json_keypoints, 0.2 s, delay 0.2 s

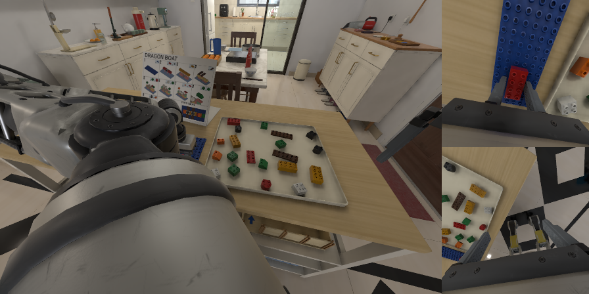R 402 27 263, 0 0 -100, 0 -100 0, 110. L 122 449 24, 0 1 -100, 78 -62 0, 38. Base. Head 62 44. Camera 79 72 446, 34 63 -70, 88 -47 0
{"right": {"points": [402.4, 26.5, 383.4, 402.4, 91.5, 263.4, 402.4, -38.5, 263.3]}, "left": {"points": [121.5, 448.2, 143.7, 144.1, 431.0, 23.6, 99.1, 466.9, 23.8]}, "base": [0.0, 0.0, 0.000], "head": [1.077, 0.776]}

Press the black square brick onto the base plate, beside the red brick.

{"right": {"points": [402.5, 26.6, 383.1, 402.5, 91.7, 263.1, 402.4, -38.3, 263.1]}, "left": {"points": [124.7, 447.9, 160.3, 147.2, 430.5, 40.2, 102.4, 466.7, 40.3]}, "head": [1.074, 0.775]}
